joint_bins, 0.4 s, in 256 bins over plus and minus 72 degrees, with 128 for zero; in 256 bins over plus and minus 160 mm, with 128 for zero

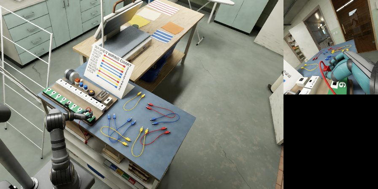R joints -46 36 8 108 98 -84 41, 475 203 1009, 94 -3 -33, -2 -100 3, 12, tips 13 27 104, 17 51 105, 3 51 105. Torso joints 574. Base. Camera -129 -443 2156, 62 29 -73, 53 -84 12

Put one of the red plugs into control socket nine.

127 134 128 126 128 127 131 0 128 128 128 128 128 128 128 128 128 128 128 128 128
